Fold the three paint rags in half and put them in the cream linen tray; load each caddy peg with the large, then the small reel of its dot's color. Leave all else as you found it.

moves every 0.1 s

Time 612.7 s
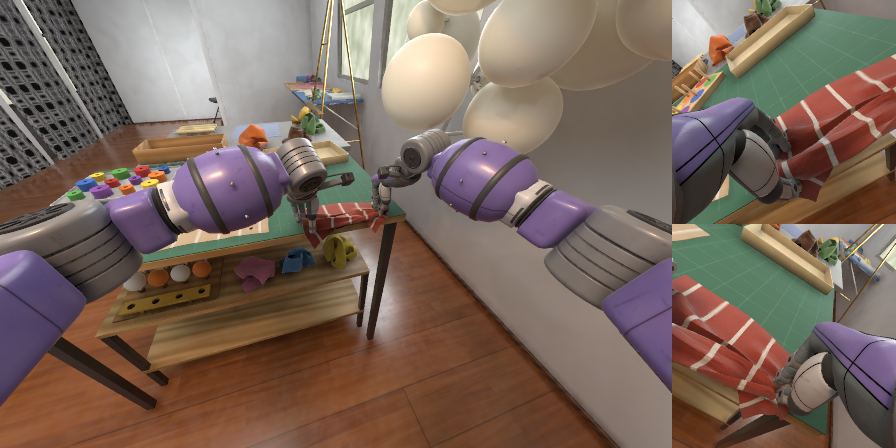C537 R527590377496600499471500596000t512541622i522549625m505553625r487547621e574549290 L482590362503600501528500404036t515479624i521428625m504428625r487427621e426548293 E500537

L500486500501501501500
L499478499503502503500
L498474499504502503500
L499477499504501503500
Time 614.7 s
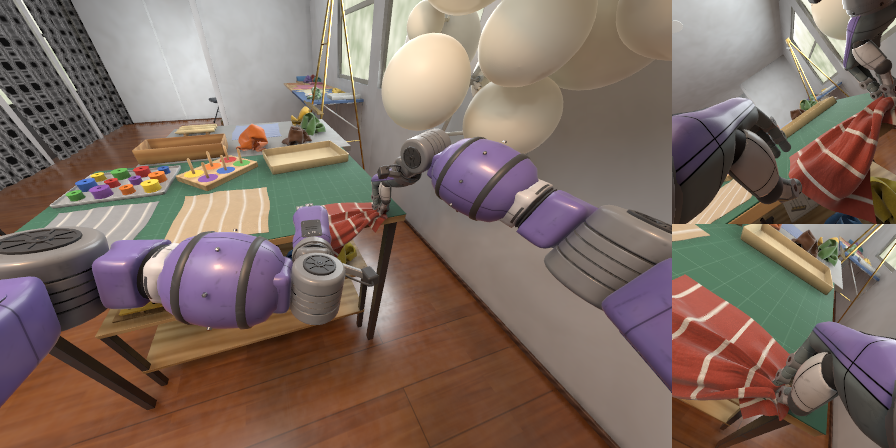C537 R527590377496600499471500596000t512541622i522549625m505553625r487547621e574549290 L488585345490574567512567427036t515479624i521428625m504428625r487427621e420554289 E500537

L503519493509501502500
L503515495507501501500
L502510496504500501500
L501506497502500500500
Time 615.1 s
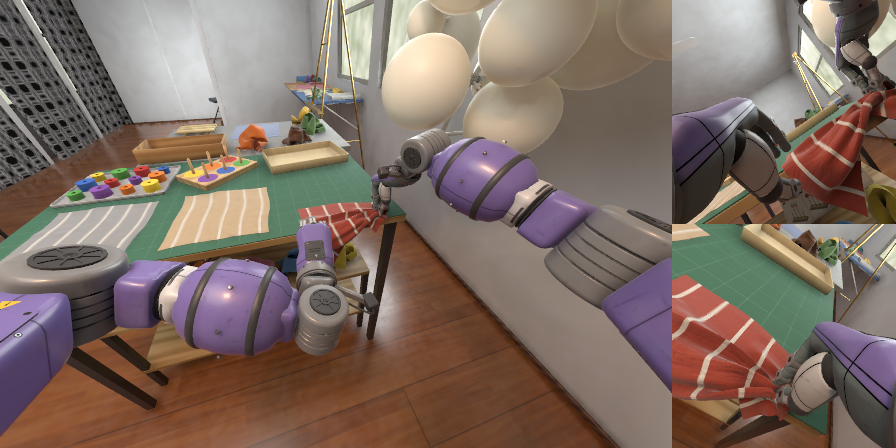C537 R527590377496600499471500596000t512541622i522549625m505553625r487547621e574549290 L489591343489567573510574434036t515479624i521428625m504428625r487427621e422559288 E500537

hold
L500500500500500500500
hold
Lt500503500i500496500m500497500r500496500
L499499501499500500500t500508500i500491500m500491500r500491500
L499498501497499500500t500514500i500486500m500486500r500486500
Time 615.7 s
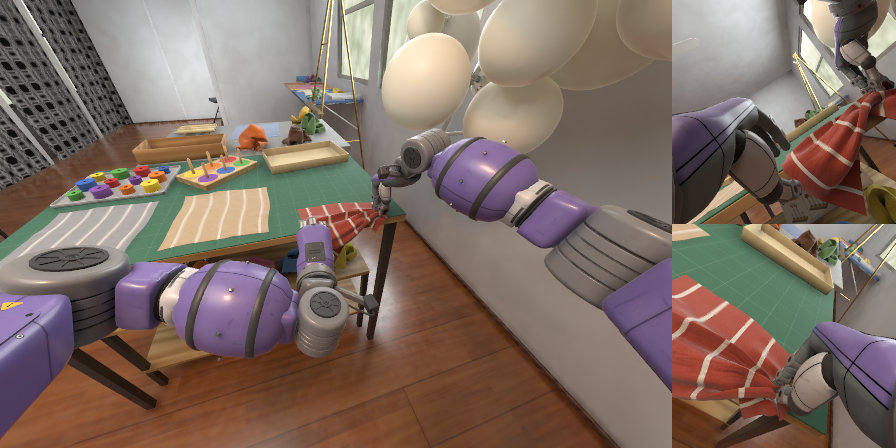C537 R527590377496600499471500596000t512541622i522549625m505553625r487547621e574549290 L489591343490567573510574434039t515481624i521426625m504426625r487425621e422560288 E500537

L499496501496498500500t500517500i500483500m500483500r500484500
L500495500494498499500t500518500i500483500m500483500r500483500e500493502
L499495501493498499500t500516500i500484500m500482500r500486500e499491502
L499495501492498499500t500515498i500489499m500485500r500488500
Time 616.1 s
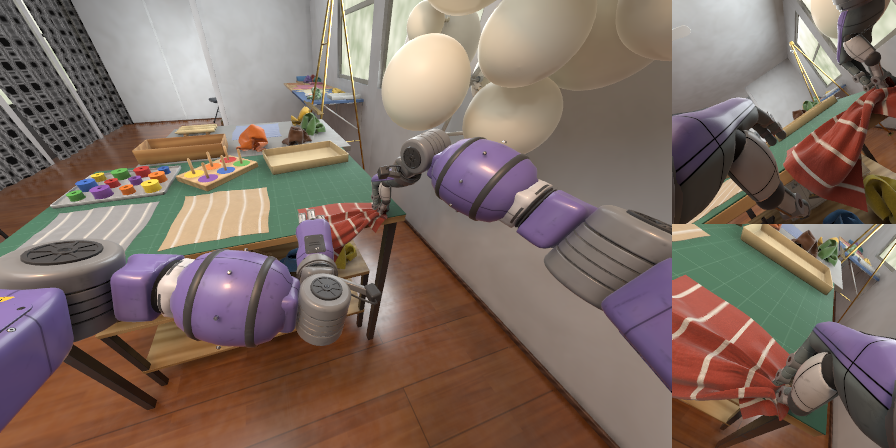C537 R527590377496600499471500596000t512541622i522549625m505553625r487547621e574549290 L488589344488573567513568428086t515504624i521402626m504403625r487403622e422557289 E500537

L499496501492498499500i500492499m500491500
L499495502492498498500t500504499r500494500
L498496503492498498500
L498497502492498498500
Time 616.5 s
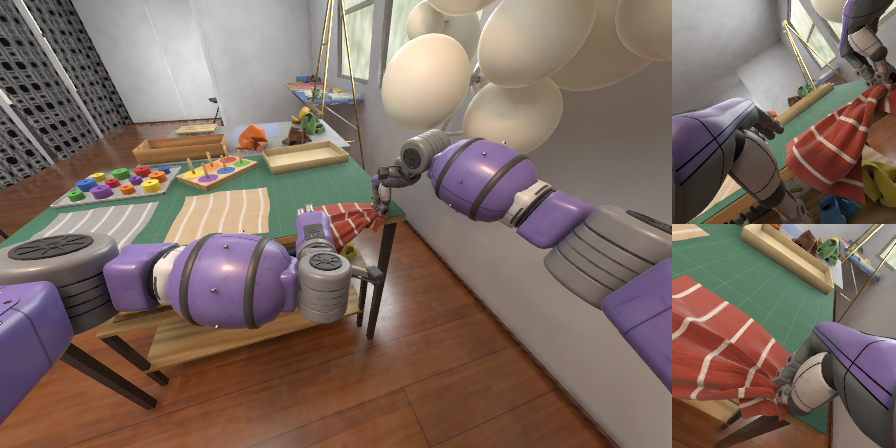C537 R527590377496600499471500596000t512541622i522549625m505553625r487547621e574549290 L488588344488581557516558420096t515512623i521395624m504394625r487394622e422556289 E500537

L499497502492498498500
L499498503492498499500
L500498503492498498500
L500499504491498498500e502493503
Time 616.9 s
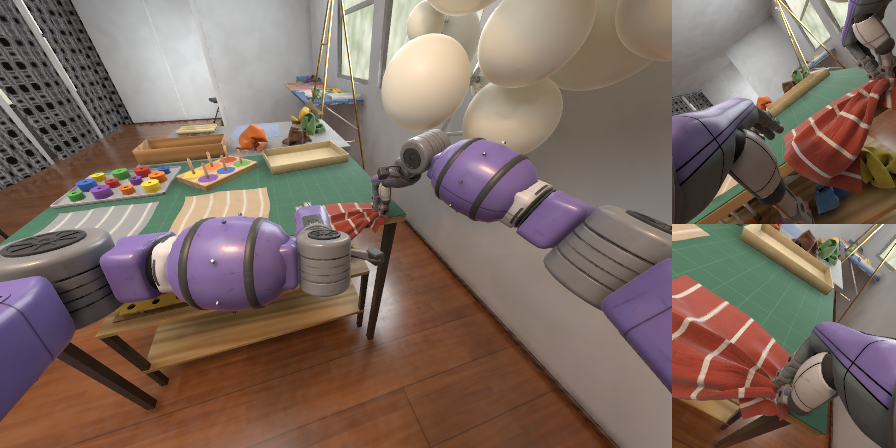C537 R527590377496600499471500596000t512541622i522549625m505553625r487547621e574549290 L487587345489588546520547414096t515512623i521394624m504394625r487393622e423555290 E500537

L499500505491498498500
L498500507490497497500
L498501507490498497500
L498502507491498497500
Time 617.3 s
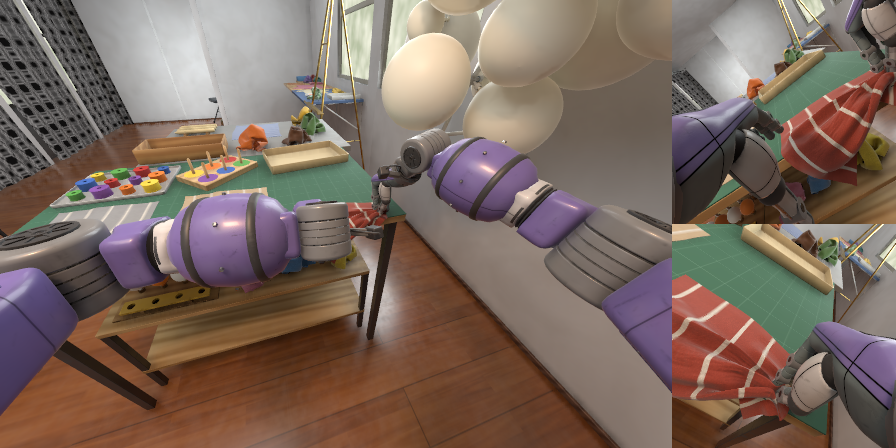C537 R527590377496600499471500596000t512541622i522549625m505553625r487547621e574549290 L487587347491594532525533409096t515512623i521394624m504394625r487393622e423552291 E500537

L499503506494498498500
L499504505496499499500
L499508503
L499513502
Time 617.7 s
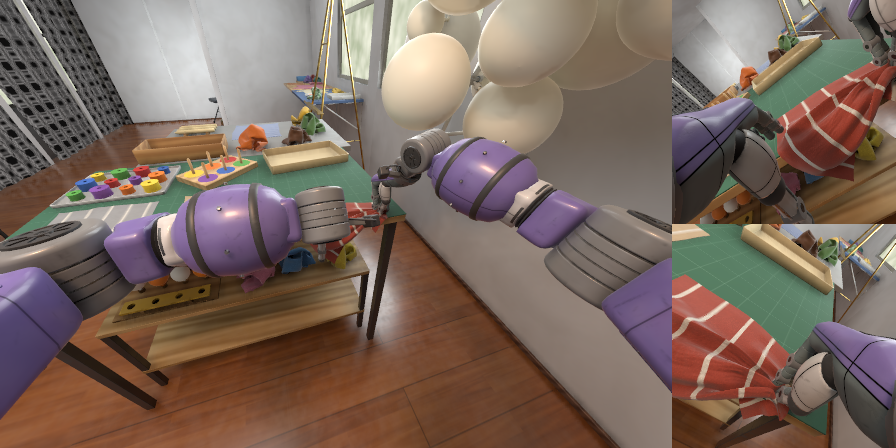C537 R527590377496600499471500596000t512541622i522549625m505553625r487547621e574549290 L486590349492597525527526407096t515512623i521394624m504394625r487393622e424553291 E500537

L499513501
L500510500
L500506500
hold
